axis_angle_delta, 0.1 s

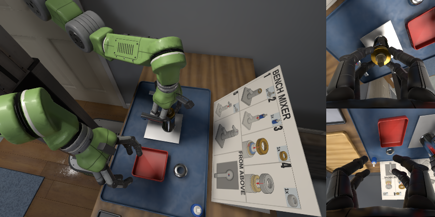R 483 -237 1027, 47 -5 -88, 9 100 -1, 54, tips 18 -35 146, 18 35 146, -18 35 147, -18 -35 146. L 555 -21 967, 0 0 -100, -52 -86 0, 29, tips 19 23 146, 18 -21 146, -18 -19 146, -18 21 146. Base. Camera 607 -306 1463, -13 51 -85, 98 18 -4

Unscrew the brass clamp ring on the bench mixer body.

right position: 0.0 0.0 0.0; gripper: 5.3; thumb: 0.0 -0.1 0.0; index: 0.0 0.0 0.0; middle: 0.0 0.0 0.0; ring: 0.0 -0.1 0.0
left position: 0.1 -0.1 0.0; rotation: 0.01 0.01 1.00 4.5; gripper: 1.4; thumb: -0.1 -1.6 -0.6; index: 0.0 2.4 -1.0; middle: 0.0 2.2 -0.9; ring: 0.0 -2.4 -1.0
base: 0.0 0.0 0.0
